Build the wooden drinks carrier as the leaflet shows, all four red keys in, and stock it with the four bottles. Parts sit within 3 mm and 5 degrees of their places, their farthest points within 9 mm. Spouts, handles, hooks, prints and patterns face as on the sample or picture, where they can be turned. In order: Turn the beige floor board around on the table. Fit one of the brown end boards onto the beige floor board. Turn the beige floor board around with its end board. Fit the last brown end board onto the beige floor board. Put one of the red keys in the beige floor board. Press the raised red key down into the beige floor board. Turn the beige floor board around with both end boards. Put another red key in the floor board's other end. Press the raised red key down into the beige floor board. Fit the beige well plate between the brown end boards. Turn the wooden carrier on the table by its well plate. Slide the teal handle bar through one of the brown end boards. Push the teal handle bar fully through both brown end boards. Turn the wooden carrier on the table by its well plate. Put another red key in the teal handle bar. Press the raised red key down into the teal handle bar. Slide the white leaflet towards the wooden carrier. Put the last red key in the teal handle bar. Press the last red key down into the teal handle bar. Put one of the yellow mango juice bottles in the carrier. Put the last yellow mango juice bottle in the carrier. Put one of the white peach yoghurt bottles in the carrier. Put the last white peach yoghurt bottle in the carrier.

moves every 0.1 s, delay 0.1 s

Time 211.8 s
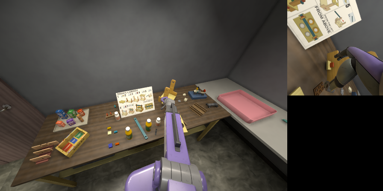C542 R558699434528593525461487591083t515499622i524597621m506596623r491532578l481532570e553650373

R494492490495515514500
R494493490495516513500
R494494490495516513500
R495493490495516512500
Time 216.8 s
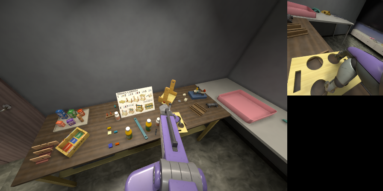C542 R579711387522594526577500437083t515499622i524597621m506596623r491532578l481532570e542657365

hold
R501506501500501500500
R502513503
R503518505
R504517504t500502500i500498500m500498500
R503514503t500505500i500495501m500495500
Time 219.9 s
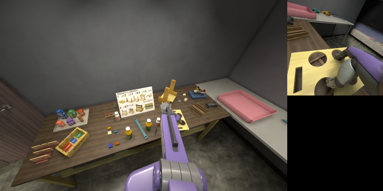C542 R581707389522594526577500436062t515509623i524586623m506586623r492529566l484531557e544654367

R500499500
hold
hold
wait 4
B500497500
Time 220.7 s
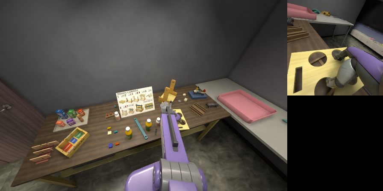C542 R581706389522594526577500436062t515509623i524586623m506586623r492529564l483531556e543653367

B501489500
R501500500 B502478500
B503467500
B503456500
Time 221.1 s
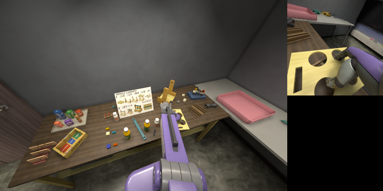C542 R582704389522594527577500437062t515509623i524586623m506586623r492529564l483531556e544651366

B504447500
B504440500
B505435500
B505433500
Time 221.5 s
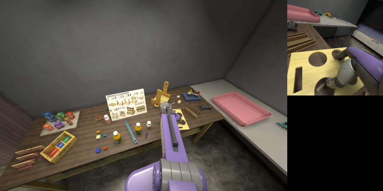C543 R584705388522594526577500437062t515509623i524586623m506586623r492529564l483531556e544653365

B505433500
B505435500
B505439500
B504445500
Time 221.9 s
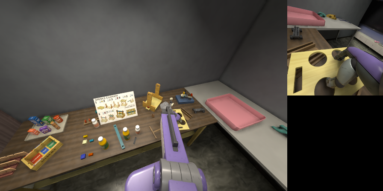C543 R584707389522594527578500437062t515509623i524586623m506586623r492529564l483531556e544654366

B503454500
B503463500
B502473500
B501485500
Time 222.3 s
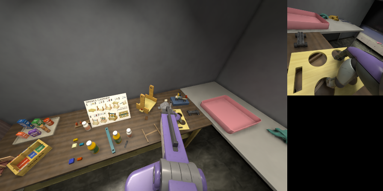C543 R576705387522594526577500436062t515509623i524586623m506586623r492529564l483531556e537652365

hold
hold
hold
Rt501537490
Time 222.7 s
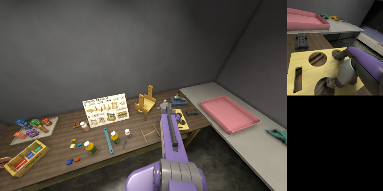C542 R581705387522594526577500436062t515509623i524586623m506586623r492529564l483531556e544652365

hold
hold
hold
R495491503500495500500
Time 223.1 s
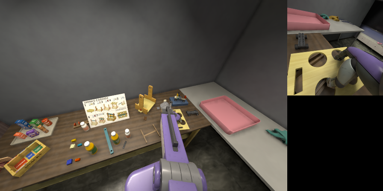C542 R582705387522594526577500436062t514509623i524586623m506586623r492529564l483531556e544652365

R490482508500490500500
R485472512500485499500
R482468515500481499500t504537490
R480466516500479499500
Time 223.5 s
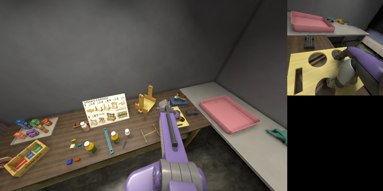C542 R577698390519594529585499448062t514509623i524586623m506586623r492529564l483531556e541647363

R479465518500478499500
R479466520500479499500
R479467521500479499500
R479469523500478499500
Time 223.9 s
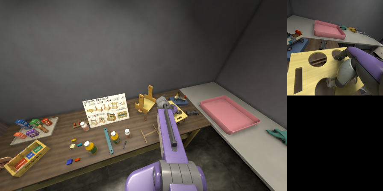C542 R569685398511594532597498474062t514509623i524586623m506586623r492529564l483531556e536637361

R479470523500478499500
R479471523500478499500
R479471522500479499500
R480473520500479500500
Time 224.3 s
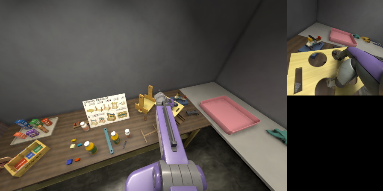C542 R560673407502594533600496504062t514509623i524586623m506586623r492529564l483531556e532628361

R480474518500479500500
R480476516501479500500
R480477514501478499500
R480479512500479499500
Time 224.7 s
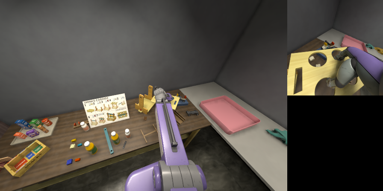C542 R552663415493594532595496532062t514509623i524586623m506586623r492529564l483531556e530620361

R480480512500479499500
R479482513500479500500
R480483513500478500500
R480485515500478500500
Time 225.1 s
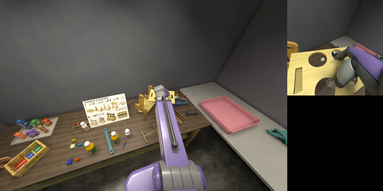C542 R543656420486595529581495558062t514509623i524586623m506586623r492529564l483531556e530614361

R480487517500479500500
R480489518500479500500
R479490518500478500500
R479492518500478499500
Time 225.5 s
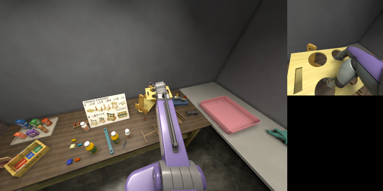C542 R535651426479595523561494579062t514509623i524586623m506586623r492529564l483531556e531610365

R480494519500479499500
R480496519500479500500
R480498518500479500500t504537490
R479500518500478500500
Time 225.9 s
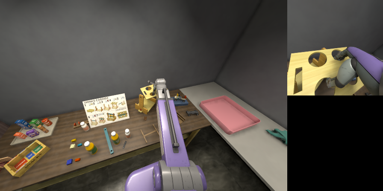C542 R526649434475596516536494593062t514509623i524586623m506586623r492529564l483531556e532608372

R479502519499478500500
R479505519499479500500
R479507518499479500500
R479509518500479500500
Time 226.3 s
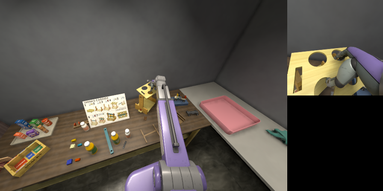C542 R518651441473596507507494600062t515509623i524586623m506586623r492529564l483531556e533608383

R480510517500480500500
R484509514500484500500
R488507509499488500500
R494503505
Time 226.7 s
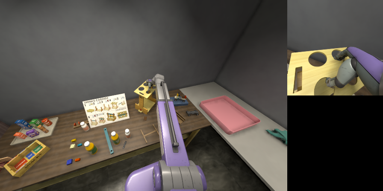C543 R510654447473596500482495598062t515509623i524586623m506586623r492529564l483531556e533610394

hold
R501499499500500501500
hold
hold
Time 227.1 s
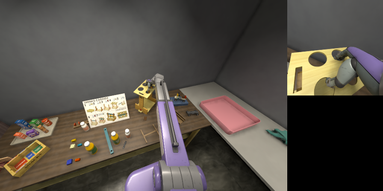C543 R509655448472596499479495598062t515509623i524586623m506586623r492529564l483531556e533611397

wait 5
R501498499
hold
hold
hold
R500502499
R500506498
R501509498500499500500
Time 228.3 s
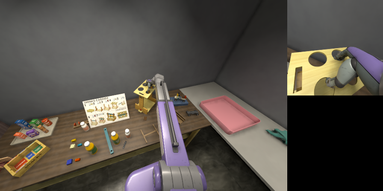C543 R509656448472596499479495598062t515509623i524586623m506586623r492529564l483531556e533612397

R501508499t502537490m500479496
R501507500
R500507499
hold
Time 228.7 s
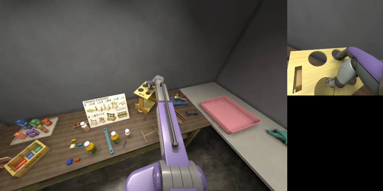C543 R510659448472596498478495597062t515509623i524586623m507586623r492529564l483531556e533615397

hold
hold
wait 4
R501496500
R501491500
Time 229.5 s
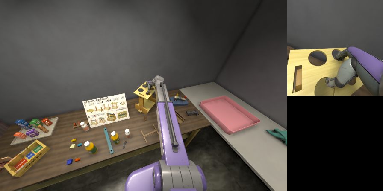C542 R509660448472596498478496597062t515509623i524586623m507586623r492529564l483531556e533615397

R500487499
R500487499
R500491499
R501495499
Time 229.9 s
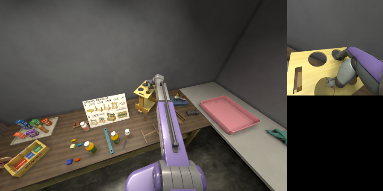C543 R509656448472596498478495597062t515509623i524586623m507586623r492529564l483531556e533612397

hold
hold
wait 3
R501497500501501499500
R501497501501502498500
